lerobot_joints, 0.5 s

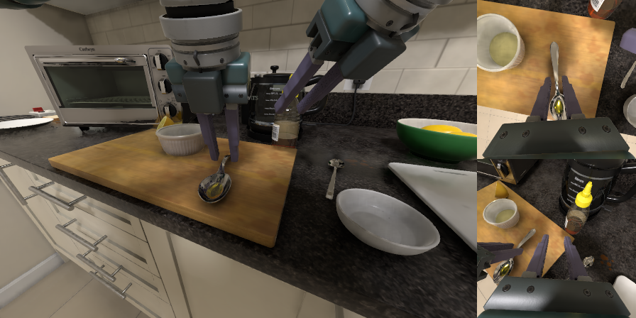R joints 76 16 -68 92 -128 67 36, 471 62 122, 56 48 -67, 62 -79 -5, 32. L joints 82 39 -80 112 64 -96 -95, 395 151 52, 36 10 -93, 26 -97 0, 22. Torso joints 550. Head 23 26. Camera 184 36 157, 83 35 -44, 39 -92 0
{"right_j1.pos": 75.8, "right_j2.pos": 15.8, "right_j3.pos": -67.7, "right_j4.pos": 92.4, "right_j5.pos": -128.2, "right_j6.pos": 67.1, "right_j7.pos": 35.9, "right_grip.pos": 39, "left_j1.pos": 82.0, "left_j2.pos": 38.9, "left_j3.pos": -79.6, "left_j4.pos": 112.1, "left_j5.pos": 63.9, "left_j6.pos": -95.9, "left_j7.pos": -95.1, "left_grip.pos": 27, "t1.pos": 550.3, "pan.pos": 23.2, "tilt.pos": 25.9}

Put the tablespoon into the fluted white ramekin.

{"right_j1.pos": 75.8, "right_j2.pos": 15.8, "right_j3.pos": -67.7, "right_j4.pos": 92.4, "right_j5.pos": -128.2, "right_j6.pos": 67.1, "right_j7.pos": 35.9, "right_grip.pos": 39, "left_j1.pos": 80.2, "left_j2.pos": 38.9, "left_j3.pos": -80.9, "left_j4.pos": 110.9, "left_j5.pos": 61.4, "left_j6.pos": -93.7, "left_j7.pos": -95.6, "left_grip.pos": 0, "t1.pos": 550.2, "pan.pos": 23.2, "tilt.pos": 26.0}
